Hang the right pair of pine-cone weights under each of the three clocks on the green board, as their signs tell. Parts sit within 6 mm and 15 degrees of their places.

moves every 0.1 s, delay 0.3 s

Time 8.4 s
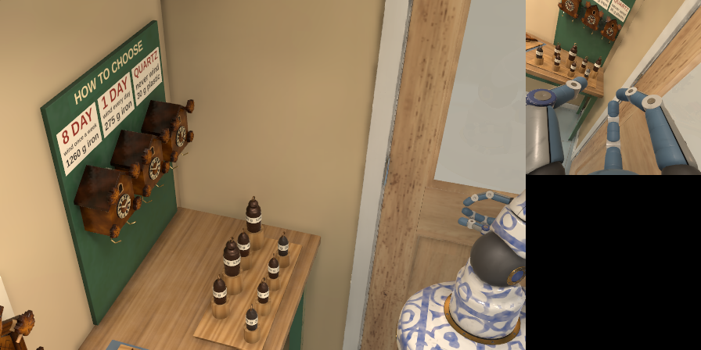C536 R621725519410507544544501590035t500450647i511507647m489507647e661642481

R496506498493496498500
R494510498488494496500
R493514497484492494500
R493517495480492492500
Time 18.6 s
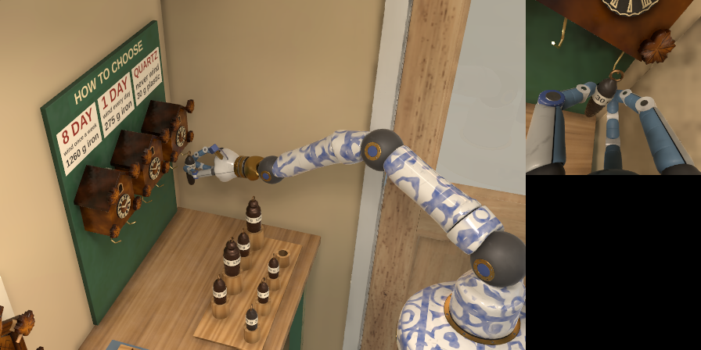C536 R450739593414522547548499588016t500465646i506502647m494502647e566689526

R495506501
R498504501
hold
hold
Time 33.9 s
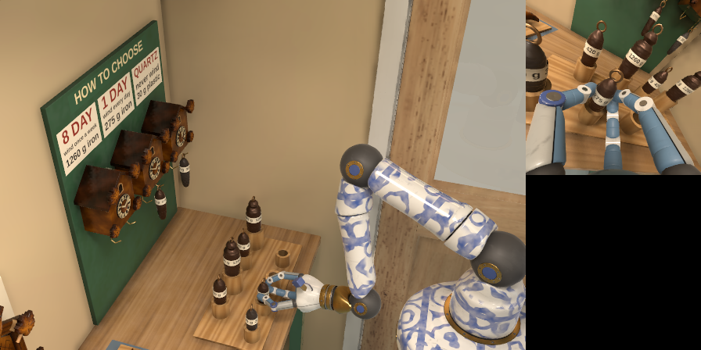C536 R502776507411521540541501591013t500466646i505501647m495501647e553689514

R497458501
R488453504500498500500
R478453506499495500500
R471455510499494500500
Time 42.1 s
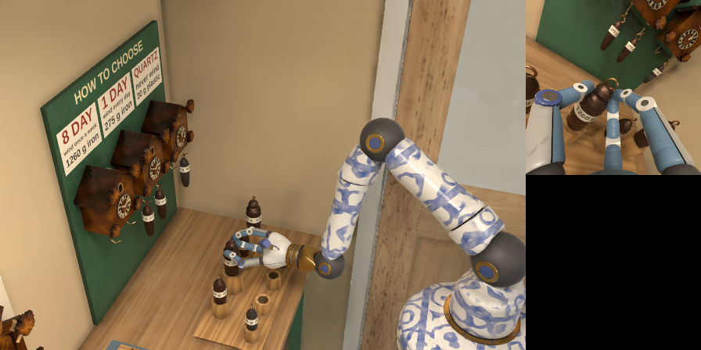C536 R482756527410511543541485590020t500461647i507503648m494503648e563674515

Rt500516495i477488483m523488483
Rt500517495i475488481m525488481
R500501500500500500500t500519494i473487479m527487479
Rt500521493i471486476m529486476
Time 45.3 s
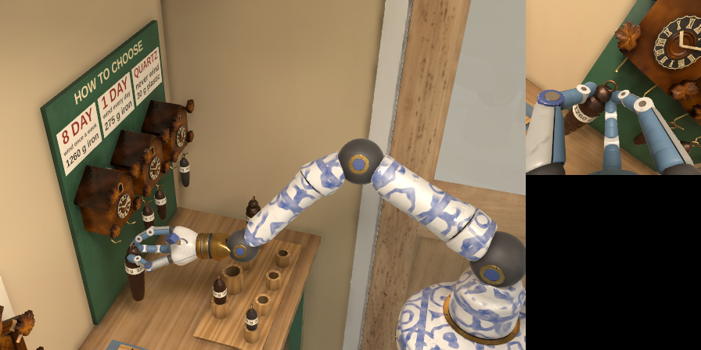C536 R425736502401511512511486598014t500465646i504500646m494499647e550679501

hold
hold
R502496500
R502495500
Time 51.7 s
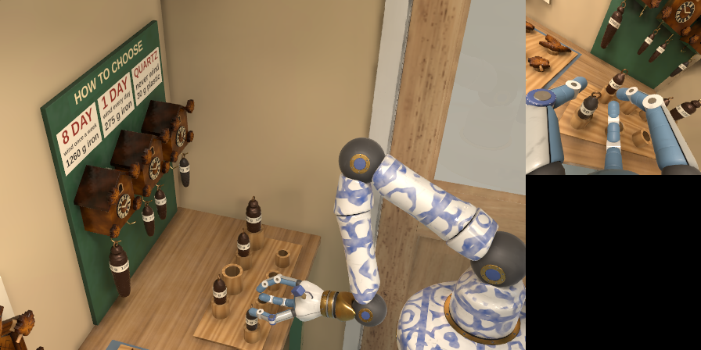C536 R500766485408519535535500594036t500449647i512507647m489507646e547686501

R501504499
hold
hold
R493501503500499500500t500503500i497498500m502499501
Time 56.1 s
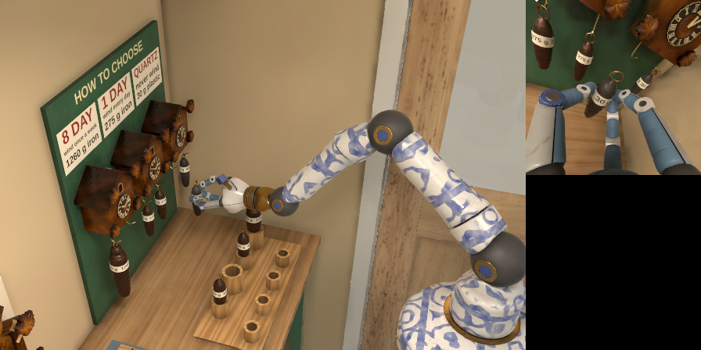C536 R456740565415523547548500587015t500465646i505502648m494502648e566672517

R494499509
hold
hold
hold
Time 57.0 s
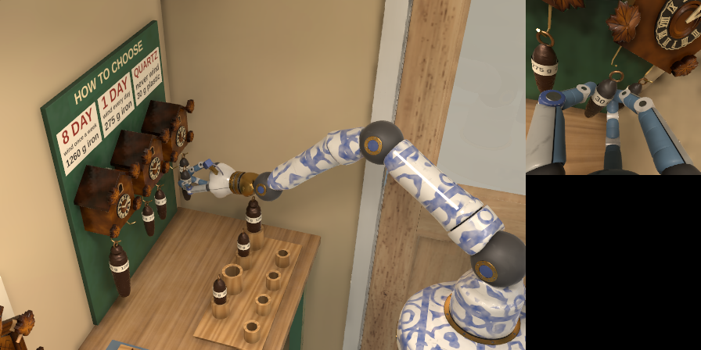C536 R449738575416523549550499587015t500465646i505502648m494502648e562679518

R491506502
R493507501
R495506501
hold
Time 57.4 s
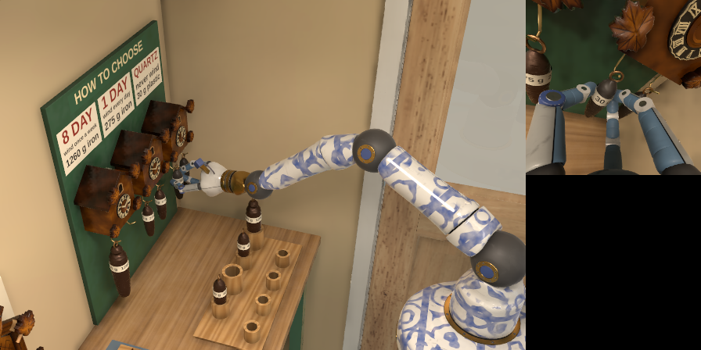C536 R443740577416523549550498587015t500465646i505502648m494502648e559684518

R500501500
R500501500
hold
R500501500500499500500t500494500i502502500m498502500
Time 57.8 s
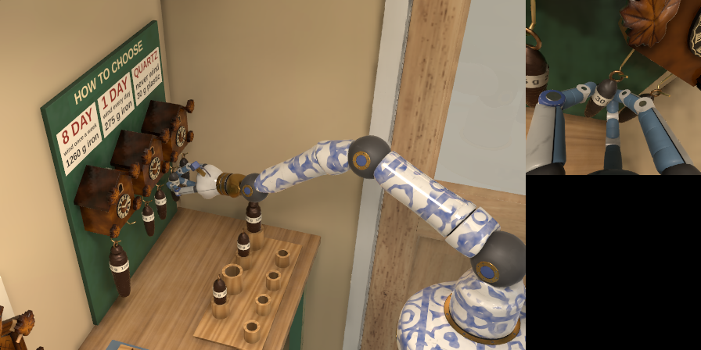C536 R442741577416523549550498587015t500465646i505502648m494502647e558686518

Rt500492501
Rt500492501i502502500m498502500
Rt500492501i502502500m498502500
Rt500492500i502502500m498502500
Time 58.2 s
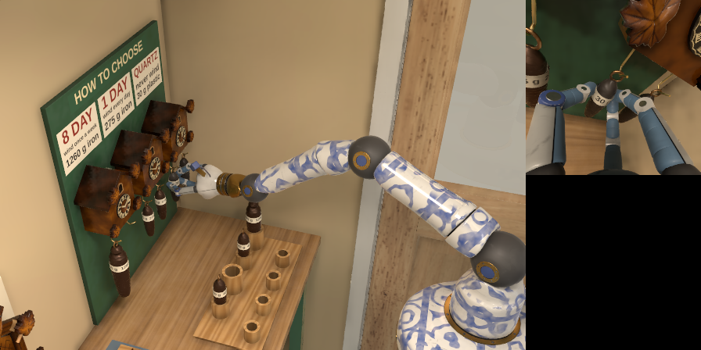C536 R442742577416523549549498587019t500463646i507502648m493503648e558687518

Rt500492500i502502500m498502500
R500499500t500493500i502502500m498502500
Rt500494499i502502500m498502500
Rt500495499i502502500m498501500
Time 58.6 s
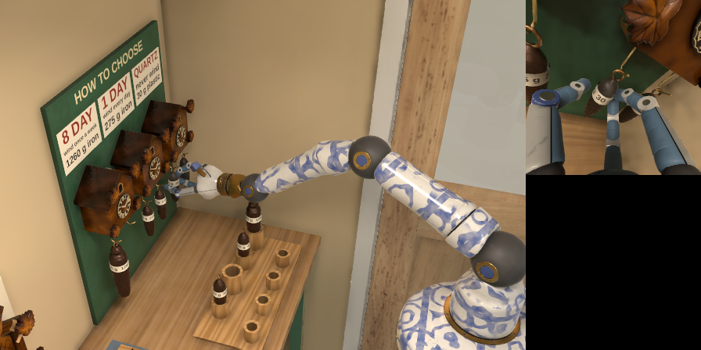C536 R442742577416523548549498587029t500452647i509504648m491505647e558687518

Ri502501500
Ri502501500
Rm500500499
Ri500500499
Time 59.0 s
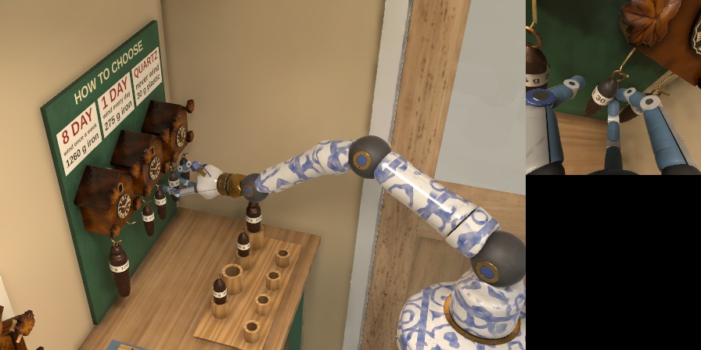C536 R442742577416523548549498587038t500445647i511507648m489507647e558687518

R502499499
R509497496
R518494493
R530490490
R539487490501499500500
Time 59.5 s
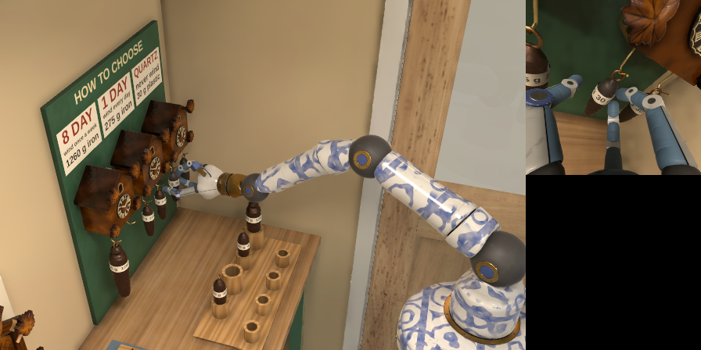C536 R443741576416523548549498587039t500444646i512507647m489507646e559685518

R547485493503498501500
R551486498504497501500e533469506
R553490500504497501500
R554494499504497501500
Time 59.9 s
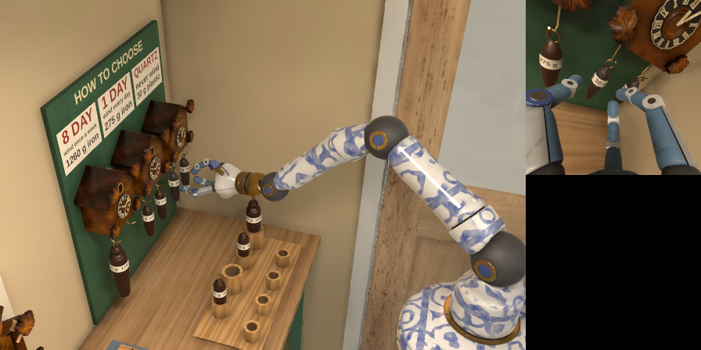C536 R459736572415521548548496587039t500444646i512507647m489507646e570671520

R555499498504497502500
R553504497504496502500
R549515495504496501500
R544526494504497501500
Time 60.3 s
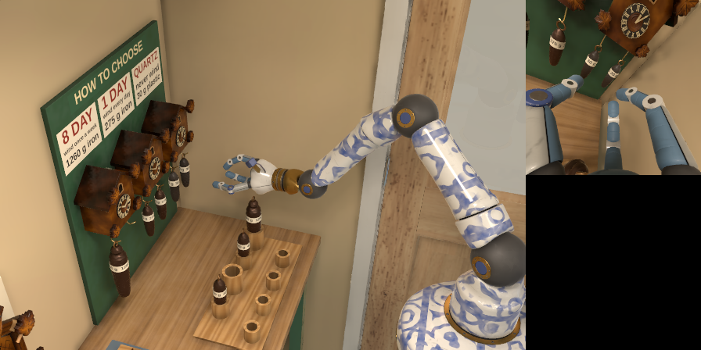C536 R482734571413517546545492589039t500444646i512507647m489507646e584661522

R534537493504497501500
R523542493504497501500
R513537494503498501500
R507526496502499501500
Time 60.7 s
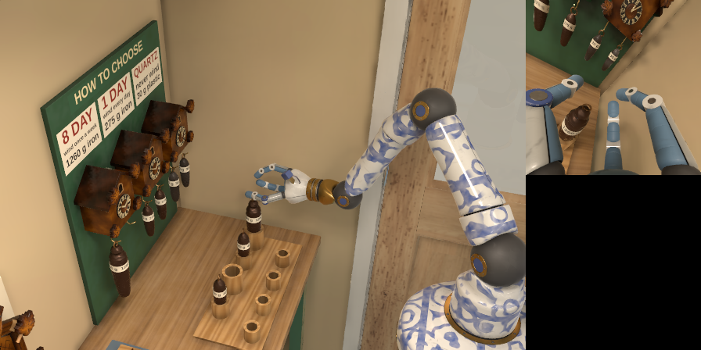C536 R500743569410513542541487590039t500444646i512507647m489507646e591664528

R503513498
hold
hold
hold
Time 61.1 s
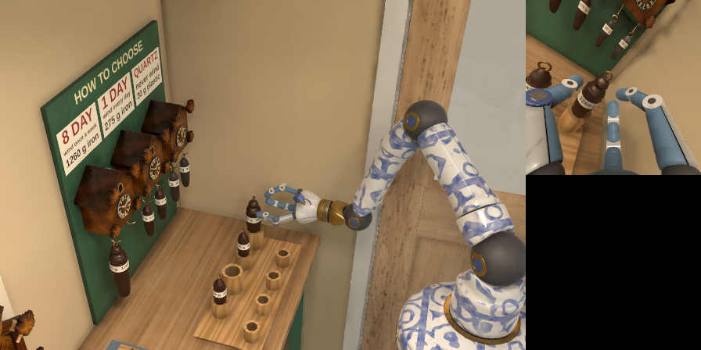C536 R504755567409510541539485591039t500444646i512507647m489507646e590674534

R494500502t500506500i496497500m504498500
R487501504501499499500
R484502505t500506500i496497500m504498500
R486501505501500499500t500505500i495497500m504497500
R490501503t500505500i495498500m504497500
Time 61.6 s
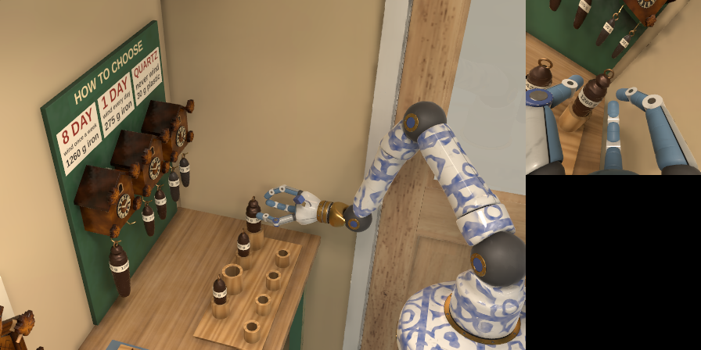C536 R502755567409510541539484591035t500447646i510506647m490506647e589675534

R493501500t500505500m504498500
R496500500t500505500i497499499
Rt500505500
R500500500t500505500
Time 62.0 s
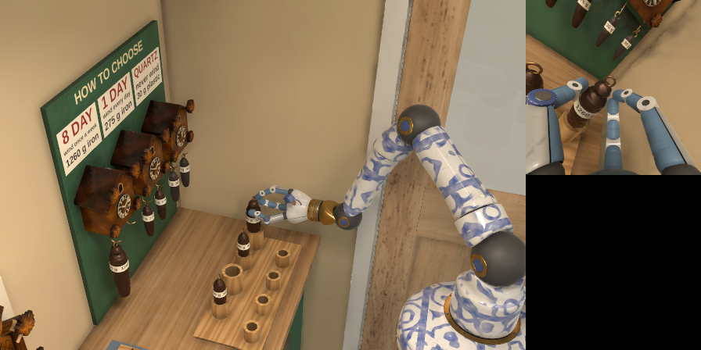C536 R497756569409511540538483591025t500453646i506503648m493503648e586676534

Rt500505500
Rt500505500
Rt500501500
Rt500506498i489494493m511494493
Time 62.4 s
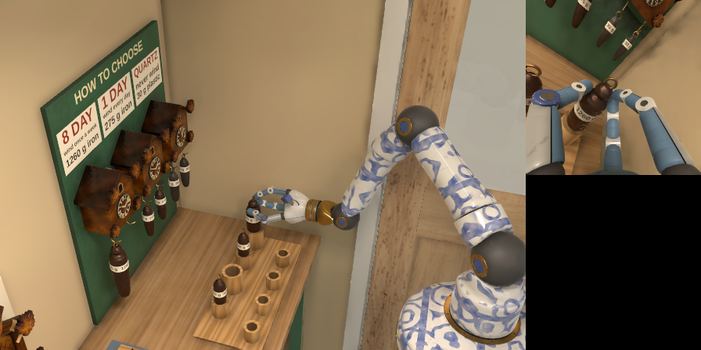C536 R496756569409511540538483591021t500459647i507503648m493503648e586676534

Rt500513496i481490487m519489487
Rt500518495i476487482m524487482
Rt500517495i475488481m524488481
Rt500519494i473487479m526487479
Rt500521493i471486476m528486476
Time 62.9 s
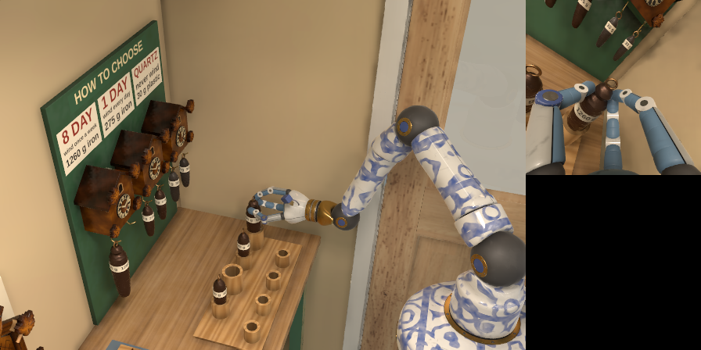C536 R496756569409511540538483591016t500464646i506501647m495501647e586676534

Ri470486475m529486475
Rt500522492i469485475m530485475
R500500500
R500497500
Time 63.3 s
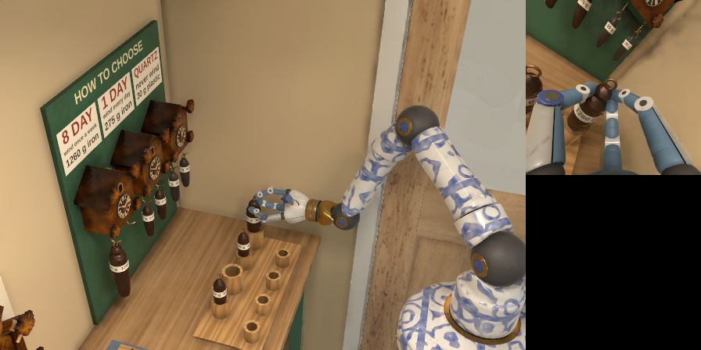C536 R496756569409511540538483591014t500465646i505500646m496500646e586676534

R500492500t500522492i469485474
R500485500501500500500t500520493i472486477m528487477
R499475499t500523492i470485474m531486474
R500464498
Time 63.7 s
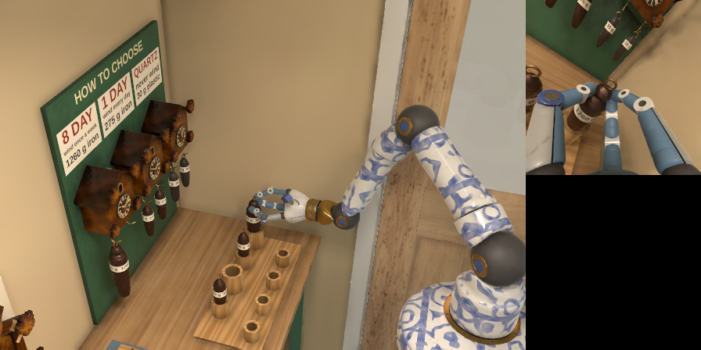C536 R496755569409512540538483591014t500465646i504500647m495499647e587675533

R499456498
R496457496499499501500
R492463493499498501500
R484473488499496501500
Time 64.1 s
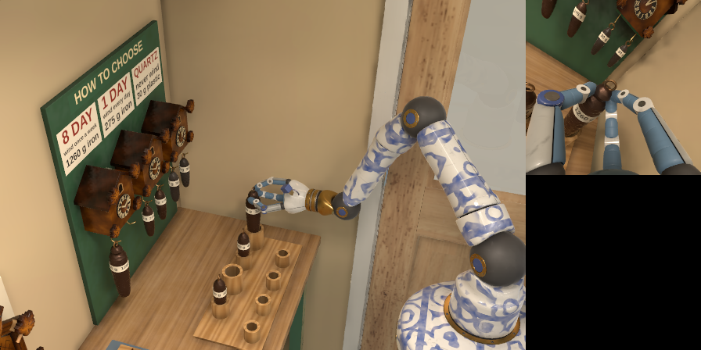C536 R496743569409511541538481591014t500465646i504500646m494499647e589665528

R477481482499495502500
R467487475498494502500
R460492469498495501500
R457496466499495501500t500523492
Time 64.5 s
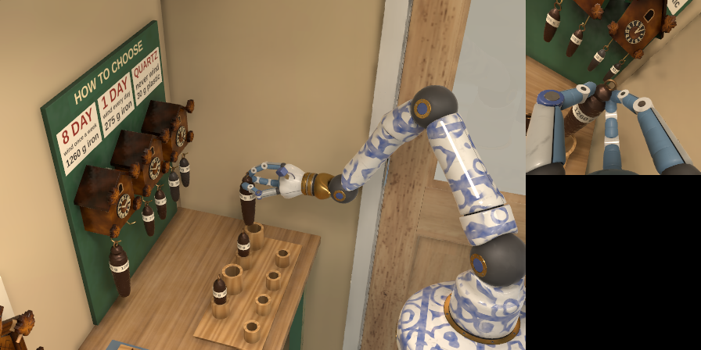C536 R489732564407511536534482592014t500465646i504500646m494499647e590658523

R457500464499495501500
R457502464499496500500
R457502465499497500500
R457503464499497501500
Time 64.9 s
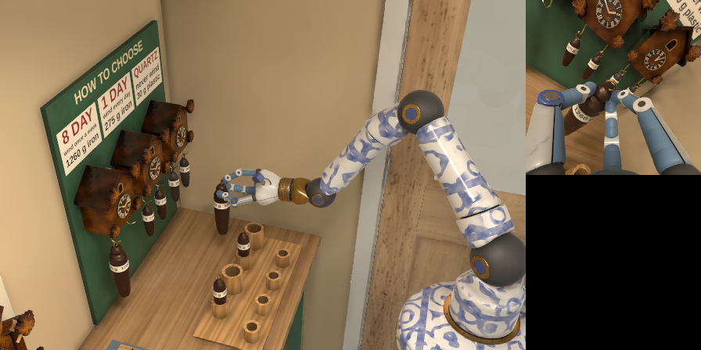C536 R471731550405511528526484595014t500464646i504500646m494499647e580661520

R458503464499497501500
R458503464
R459503465499498501500
R463504468499498501500
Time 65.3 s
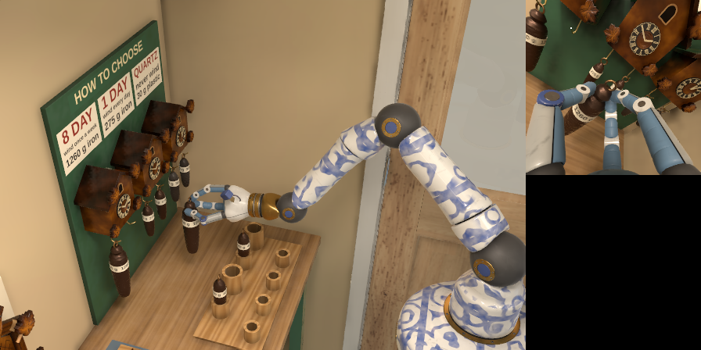C536 R452733535404511524522484596014t500464646i504500646m494499647e568667515

R469503474499498500500
R477501480i471486475
R484499486500499501500
R493498493
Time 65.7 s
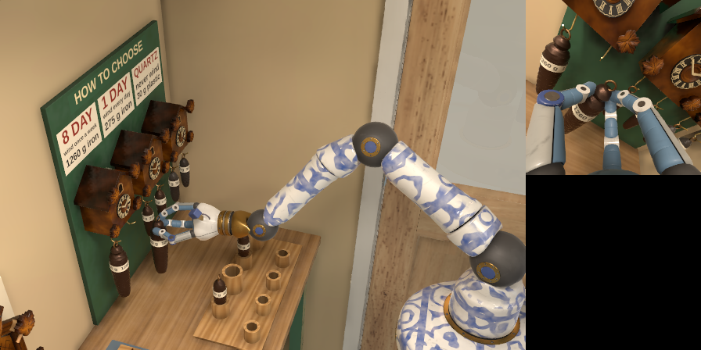C536 R435736522403512521520485597014t500464646i503500646m494499647e556675508

R499496499
hold
hold
hold
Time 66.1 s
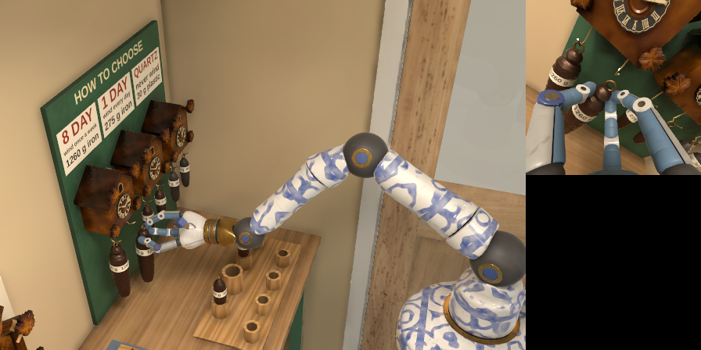C536 R430736518403511521519484597014t500464646i503500646m494499647e553677506

hold
hold
R502496499
R502496499498500501500
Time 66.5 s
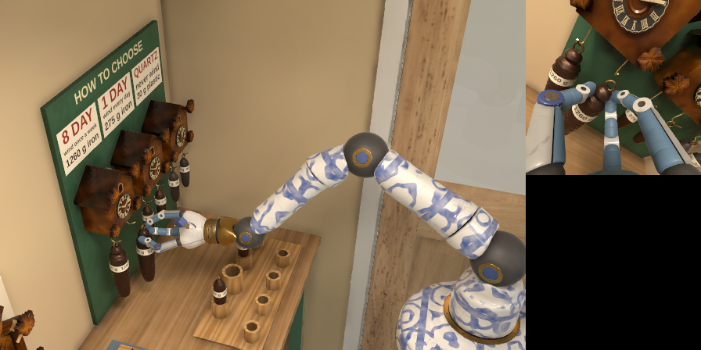C536 R430736518403511521519484597014t500464646i503500646m494499647e553677506

hold
hold
R497492502502499499500
R493487504503498499500
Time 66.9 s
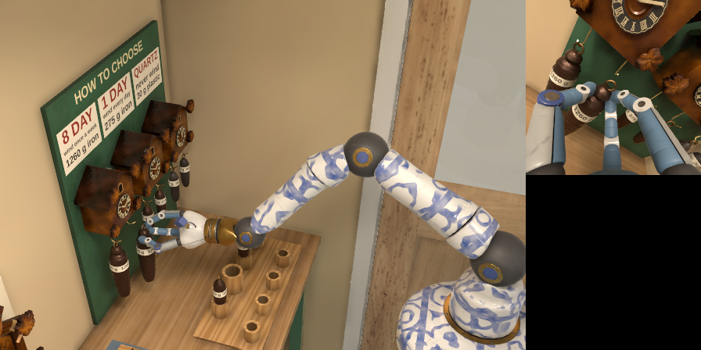C536 R431736518403511520519485597014t500464646i503500646m494499647e554677506

R490488504502498500500
R490494504501499500500
R491499503
R493502503
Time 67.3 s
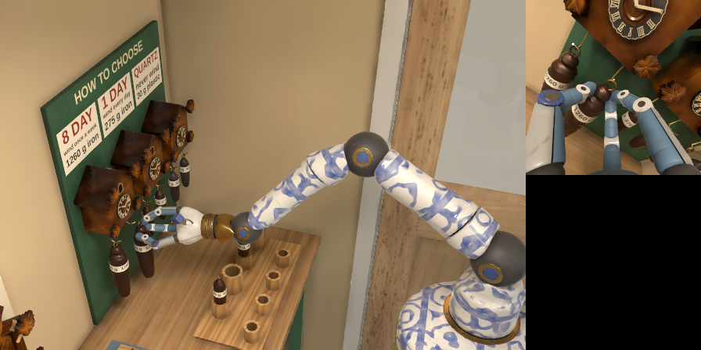C536 R428733519403512519517481597014t500464646i503500646m494499647e553677506

R494503502
R495504502
R497504501
R499503500
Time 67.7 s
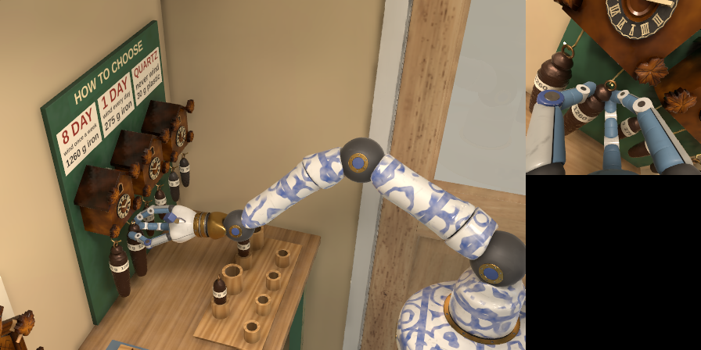C536 R423735520403512519516480597014t500464646i503500646m494499647e551681505

R501502500
hold
hold
R501503500501500499500t500488500i504505500m499505499
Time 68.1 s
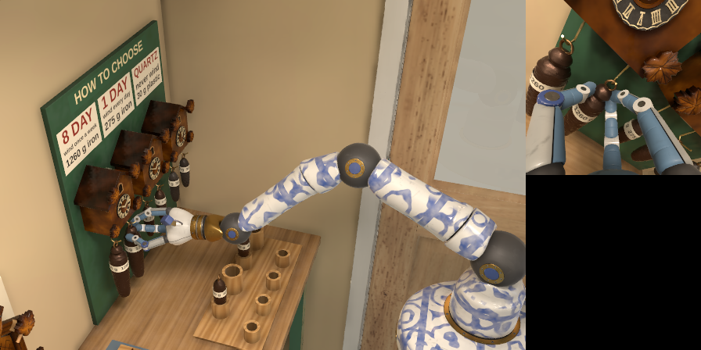C536 R422736521402512519516481597014t500464646i504500646m494499647e550684506

Rt500483500i505505501m496507501
Rt500483499i505505500m496507500
Ri505504500m495505500
Rt500502501
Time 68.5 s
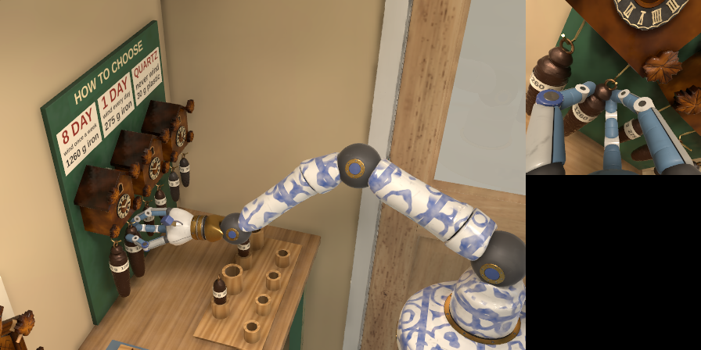C536 R422737521403512519516480597023t500457646i507502647m493502647e550684505

Rt500507501
Ri501501500
hold
Rt500502500
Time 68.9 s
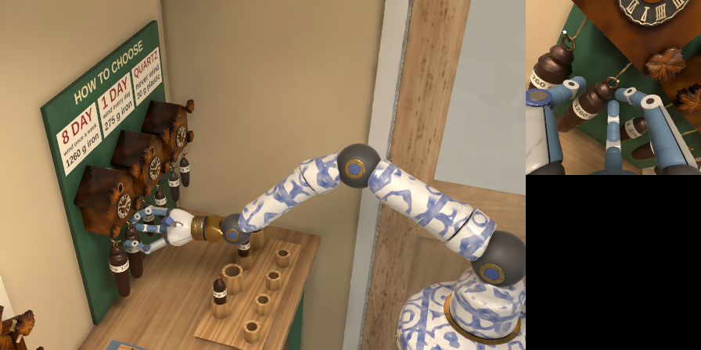C536 R422737521403512519516480597034t500451646i511506647m489507647e550684505

hold
hold
hold
hold
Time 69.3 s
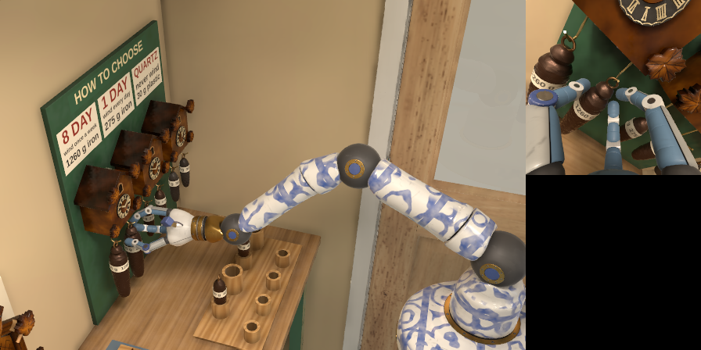C536 R422737521403512519516480597032t500455646i511506647m488507647e550684505

R499500500
R499501500
hold
hold
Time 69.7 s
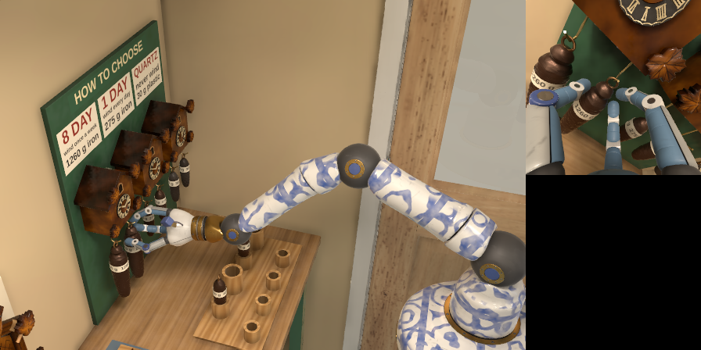C536 R422737521403512519516480597032t500455646i512506647m488507647e550684505

hold
R509499499
R518498498
R528496498e513478503
R535496497e517474504
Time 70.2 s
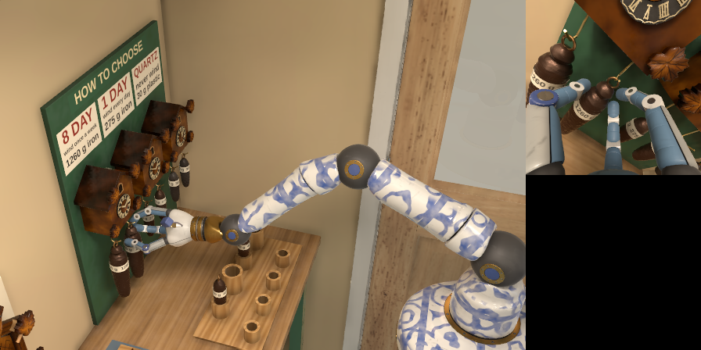C536 R422738521403512519516480597032t500455646i512506647m488507647e550683506

R539493495e519472504
R539488494e521470502
R537484492e522469498
R533482490
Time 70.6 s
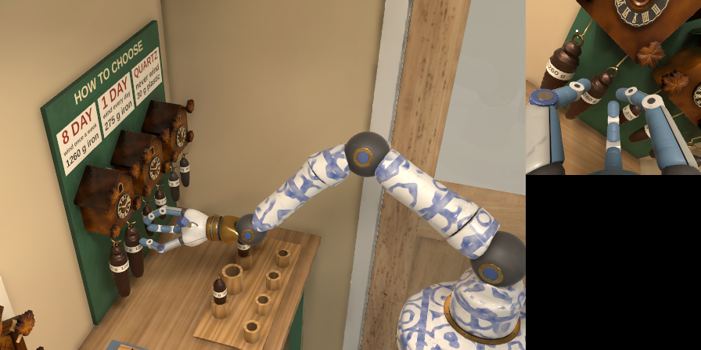C536 R435736519403512519516480597032t500455646i512506647m488507647e557673507

R526484492
R518488494
R509494498
hold
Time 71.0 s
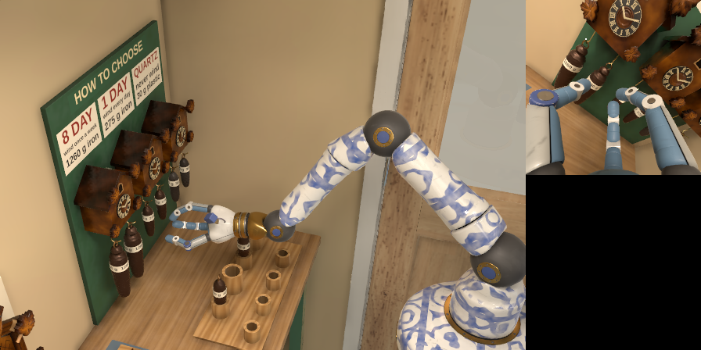C536 R451730516403512519516480597032t500455646i512506647m488507647e566661506

hold
hold
hold
hold
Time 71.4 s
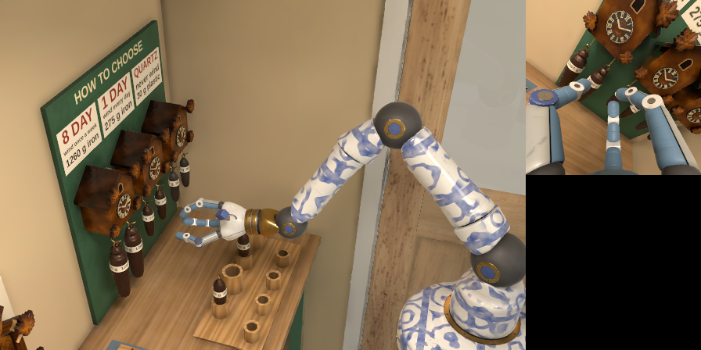C536 R454728515403512519516480597032t500455646i512506647m488507647e567659505

hold
hold
hold
hold
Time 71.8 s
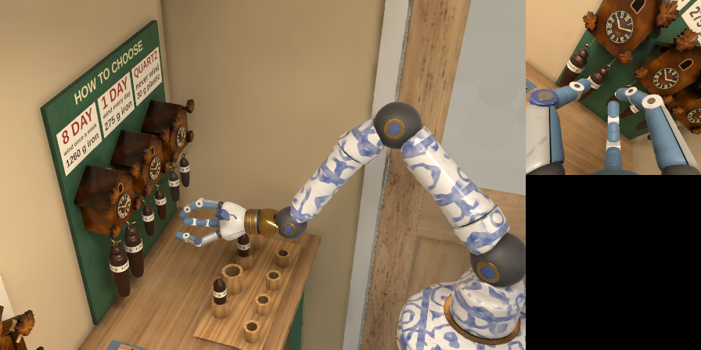C536 R454728515403512519516480597032t500455646i512506647m488507647e567659505

hold
hold
hold
hold
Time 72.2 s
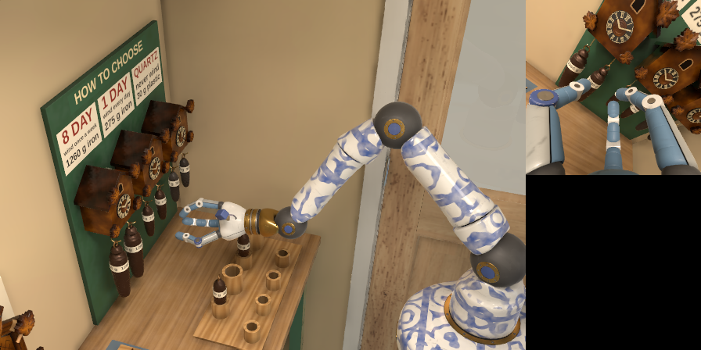C536 R454728515403512519516480597032t500455646i512506647m488507647e567659505

done
